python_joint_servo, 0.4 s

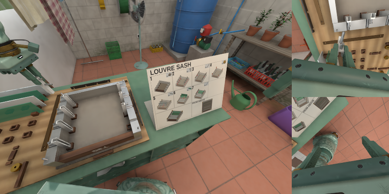R joints 157 73 -118 117 164 -134 93, 401 -363 1058, -1 -1 -100, -1 -100 1, 110. L joints 119 77 -94 90 138 -126 -28, 482 505 967, 0 0 -100, -100 -8 0, 14. Torso joints 217. Base. Head 5 50. Camera 197 8 1246, 64 6 -77, 9 -100 0
right.servo_j([2.749, 1.272, -2.051, 2.041, 2.857, -2.332, 1.630])
right.gripper.move(0.110)
left.servo_j([2.083, 1.347, -1.645, 1.567, 2.406, -2.197, -0.492])
left.gripper.move(0.014)
torso.move(0.217)
base.move(0.000, 0.000, 0.000)
head.move(0.094, 0.871)

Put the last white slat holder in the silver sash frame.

right.servo_j([2.749, 1.274, -2.052, 2.041, 2.857, -2.333, 1.629])
left.servo_j([2.097, 1.345, -1.647, 1.618, 2.428, -2.211, -0.417])
left.gripper.move(0.000)
